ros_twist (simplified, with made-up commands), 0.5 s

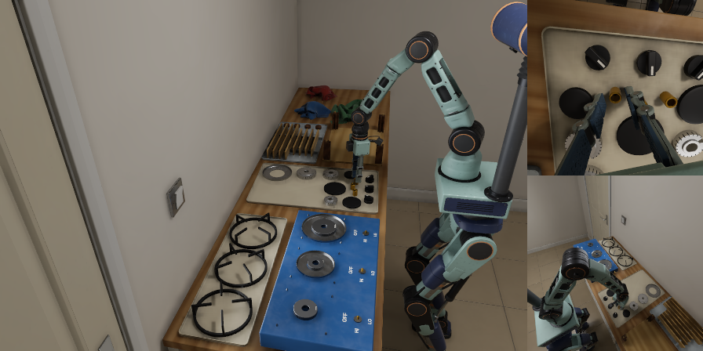R 410 -114 898, 1 0 -100, -38 93 0, 34. Base. Camera 341 1534 1886, 24 -82 -51, -97 -25 -5

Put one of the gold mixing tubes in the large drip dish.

twist: {linear: {x: 0.000, y: 0.001, z: -0.014}, angular: {x: 0.00, y: 0.01, z: 0.00}}
gripper: {position: 0.034}
cmd_vel: {linear: {x: 0.000, y: 0.000}, angular: {z: 0.000}}
